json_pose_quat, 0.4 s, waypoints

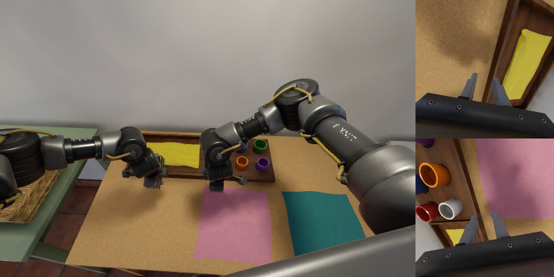R 466 -123 862, 28 -7 -96, -92 26 -29, 32. L 526 89 863, 27 -8 -96, 92 -27 28, 33. Base. Head -12 50. Camera 126 -16 1546, 63 -13 -77, -21 -98 0
{"right": {"position": [0.466, -0.123, 0.862], "rotation": [0.089, -0.596, 0.790, -0.114], "gripper": 0.032}, "left": {"position": [0.526, 0.089, 0.863], "rotation": [0.113, 0.791, 0.595, 0.087], "gripper": 0.033}, "base": [0.000, 0.000, 0.000], "head": [-0.210, 0.872]}

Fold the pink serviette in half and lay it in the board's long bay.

{"right": {"position": [0.344, -0.224, 0.859], "rotation": [0.026, -0.593, 0.804, -0.036], "gripper": 0.033}, "left": {"position": [0.409, -0.012, 0.860], "rotation": [0.034, 0.805, 0.592, 0.026], "gripper": 0.034}}
